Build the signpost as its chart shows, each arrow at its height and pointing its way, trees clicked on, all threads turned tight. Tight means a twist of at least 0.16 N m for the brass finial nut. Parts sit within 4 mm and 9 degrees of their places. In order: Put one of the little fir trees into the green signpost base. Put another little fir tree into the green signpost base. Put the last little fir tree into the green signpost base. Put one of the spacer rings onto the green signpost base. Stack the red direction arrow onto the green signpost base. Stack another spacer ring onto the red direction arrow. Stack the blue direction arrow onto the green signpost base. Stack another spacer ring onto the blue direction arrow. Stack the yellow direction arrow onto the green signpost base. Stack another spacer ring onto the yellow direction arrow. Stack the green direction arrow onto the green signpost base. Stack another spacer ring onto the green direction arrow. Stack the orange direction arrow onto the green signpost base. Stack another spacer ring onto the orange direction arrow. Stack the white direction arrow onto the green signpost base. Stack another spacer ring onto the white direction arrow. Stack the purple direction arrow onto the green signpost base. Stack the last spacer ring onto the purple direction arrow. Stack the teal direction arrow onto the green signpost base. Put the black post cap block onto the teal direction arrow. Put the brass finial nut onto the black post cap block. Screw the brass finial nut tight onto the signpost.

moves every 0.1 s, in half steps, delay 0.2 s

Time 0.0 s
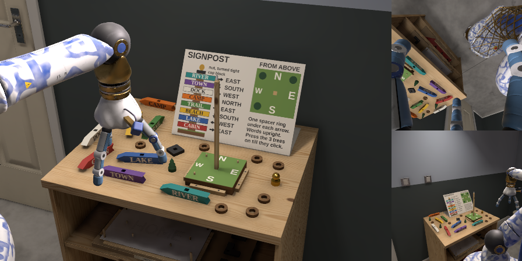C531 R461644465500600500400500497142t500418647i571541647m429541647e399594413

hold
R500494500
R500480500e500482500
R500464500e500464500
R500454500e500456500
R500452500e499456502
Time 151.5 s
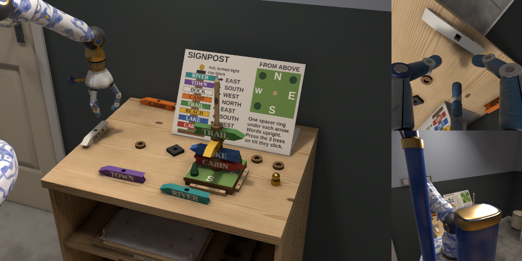C531 R417702626499600500531500595054t500465646i531518647m470518647e363597582

B503539427
B503542424
B503544420
B503543421
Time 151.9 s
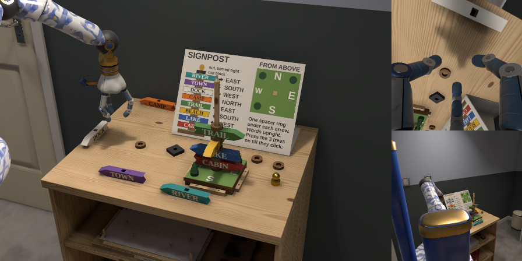C531 R430702616499600500551500586054t500465646i531518647m470518647e367597585

B503545418
B503544419
B504544418
B504543421
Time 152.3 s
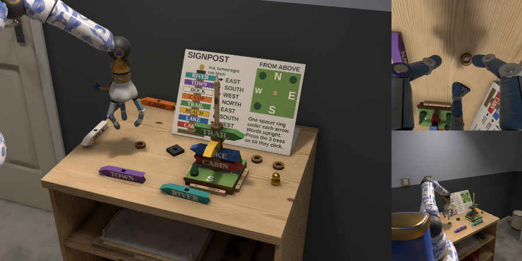C531 R441702602499600501571500571054t500465646i531518647m470518647e372597587

B503542423
B502540426
B502538431
B502535435
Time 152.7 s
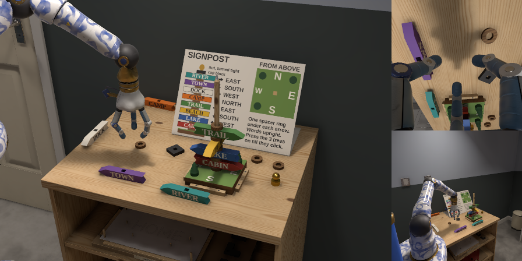C531 R448702586499600501586500552054t500465646i531518647m470518647e378597588

B502532440
B502530446
B501526454
B501521461
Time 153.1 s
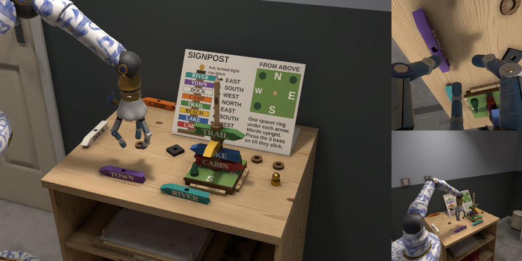C531 R451702572499600501594500534054t500465646i531518647m470518647e383597588

B501517468
B500514475
B500509483
B500504492
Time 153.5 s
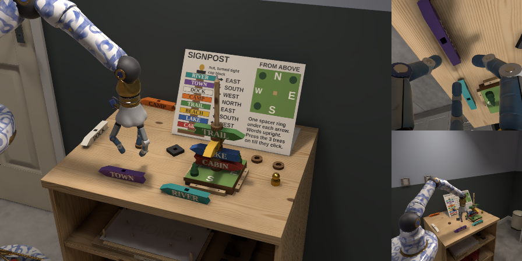C531 R452702564500600501597500523054t500465646i531518647m470518647e386597587

hold
hold
hold
hold
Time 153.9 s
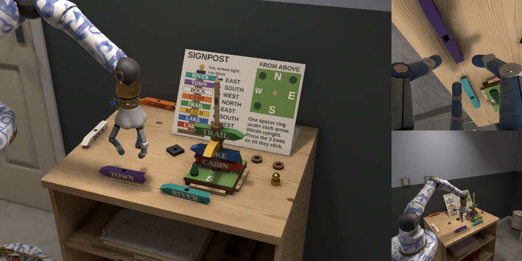C531 R452702563500600501598500521054t500465646i531518647m470518647e386597587

R499500518
R499498538500498500500
R498498568502490497500
R498498593503482495500
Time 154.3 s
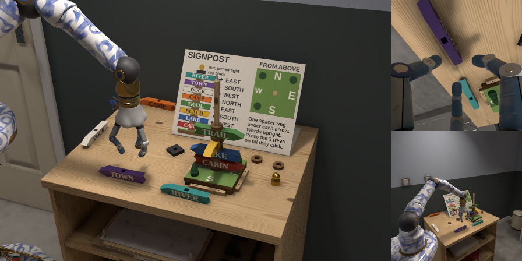C531 R451702565500600501598500521054t500465646i531518647m470518647e386597588

R496498605504478493500
R496498608505476491500
R497498611505474491500e476494542
R497498611504474493500e478500543
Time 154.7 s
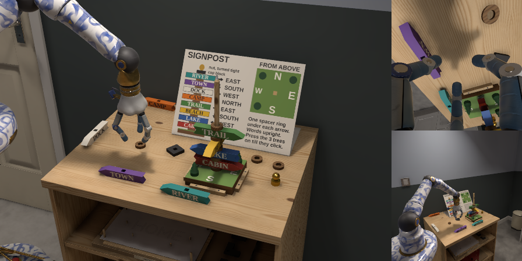C531 R451701586504600503594495534054t500465646i531518647m470518647e382595595

R498498609504476493500e478500538
R498498609503476490500e479502537
R496498608503476490500e479506537
R496498613503474490500e481510538
